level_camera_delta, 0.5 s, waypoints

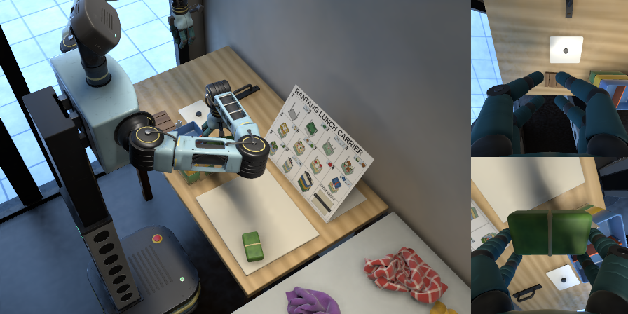R -51 1293 1121, 0 100 0, -99 0 -11, 93, tips 19 -54 132, 19 55 132, -19 48 133, -19 -48 133. L -194 1166 1493, 0 100 0, 56 0 -83, 14, tips 19 15 131, 19 -15 131, -19 -15 131, -19 15 131. Base. Camera 2312, 0 78 63, 100 0 0

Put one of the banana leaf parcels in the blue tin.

R390480580500456501485t500505501i500492501m500500499r500500500 L500500500502500501500t500500500i500500500m500500500r500500500 B499499500
